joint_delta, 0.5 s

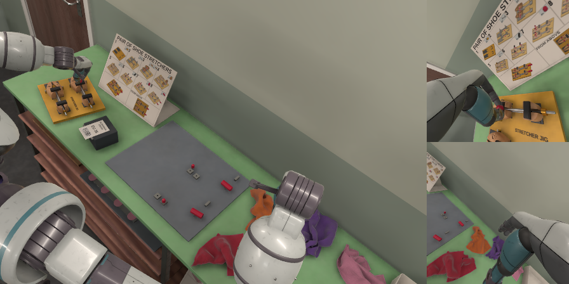R joints 31 67 47 108 75 -111 1, 465 -672 459, 0 0 -100, 100 0 0, 119, tips 21 -14 152, 30 130 154, 6 130 155. L joints 124 55 -120 95 -131 57 -124, 830 424 150, 2 33 -94, -100 -6 -4, 1, tips 22 -42 153, 24 -72 155, 9 -56 79. Torso joints 483. Base. Camera -157 -662 1303, 63 23 -74, 46 -88 13

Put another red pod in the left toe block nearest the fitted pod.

R498499499500499501499500 L460491493351537409441499t501488496i502511496m500500500 T501 B500500500
